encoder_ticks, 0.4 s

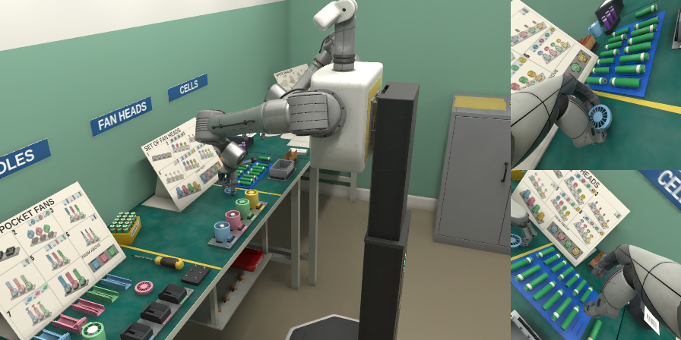R joints 75 92 -119 107 30 -7 68, 573 -499 168, 0 0 -100, 96 26 1, 56, tips 13 15 134, 25 87 136, 7 87 136, -11 43 71. L joints 80 1 -102 58 -125 34 -120, 575 -225 18, 0 0 -100, -77 64 0, 45, tips 14 -20 134, 26 -82 135, 6 -81 135, -11 -43 68. Torso joints 822. Base. Camera -234 1318 863, 37 -84 -40, -92 -39 -4
2901,3099,693,3265,2390,1963,2824,56,13,15,134,25,87,136,7,87,136,-11,43,71,2960,2056,883,2705,622,2433,686,45,14,-20,134,26,-82,135,6,-81,135,-11,-43,68,822,0,0,2048

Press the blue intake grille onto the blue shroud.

2906,3101,689,3268,2392,1962,2823,56,13,14,134,25,86,136,7,87,136,-11,44,71,3019,2154,912,2889,591,2504,758,30,18,-62,120,24,-59,130,6,-59,128,-11,-44,63,821,0,0,2048
